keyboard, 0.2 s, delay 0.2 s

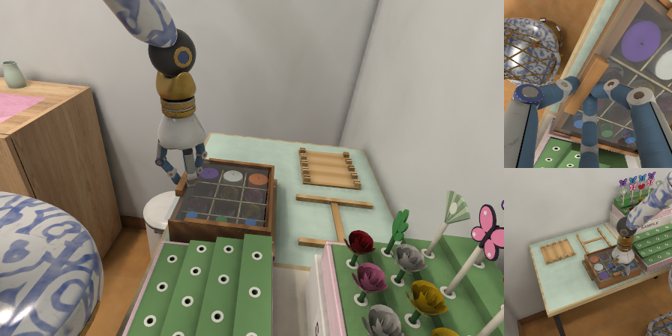R -106 371 504, 5 100 1, 99 -5 -11, 11, tips 0 -19 147, 9 7 144, -8 7 144. Base. Camera 1247, 4 55 83, 100 -8 0

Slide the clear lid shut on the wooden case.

> d3 x11
